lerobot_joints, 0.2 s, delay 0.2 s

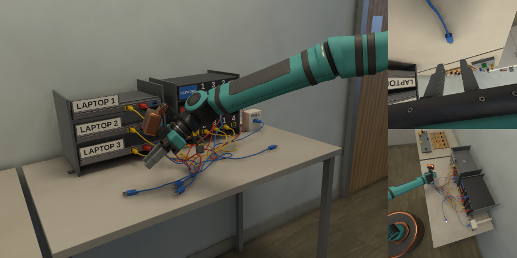R joints -41 5 108 53 39 -75, 557 571 97, 11 76 -65, -99 15 0, 28. Camera -329 789 471, 88 -37 -30, -40 -92 -5
{"j1.pos": -40.5, "j2.pos": 4.5, "j3.pos": 107.6, "j4.pos": 52.9, "j5.pos": 38.9, "j6.pos": -75.3, "grip.pos": 25}

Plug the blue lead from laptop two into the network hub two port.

{"j1.pos": -41.3, "j2.pos": 5.9, "j3.pos": 107.5, "j4.pos": 53.8, "j5.pos": 37.5, "j6.pos": -76.2, "grip.pos": 25}
